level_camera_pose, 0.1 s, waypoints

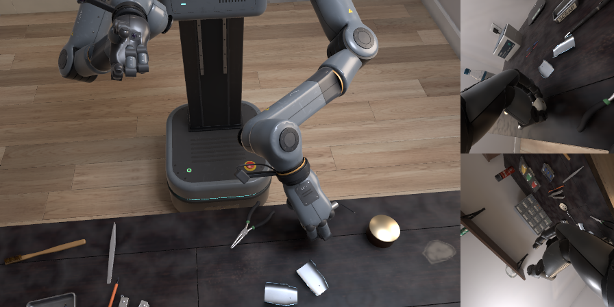R -169 424 534, 28 -61 -74, -3 76 -65, 23, tips 16 19 124, 26 74 125, 6 44 75, -13 41 66. L 163 773 411, 22 96 15, -49 -2 87, 28, tips 17 -21 123, 25 -64 125, 6 -67 124, -14 -43 57. Camera 806, 0 79 61, 100 0 0
R458606383528439426497576435023t500500500i500500500m500500500r500500500 L541693353522596515451498587028t500500500i500500500m500500500r500500500

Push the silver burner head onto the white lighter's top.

R458606383529438427496576435023t500500499m500500499r500500499 L541695353522596515451498587013t502483496i499509497m500506498
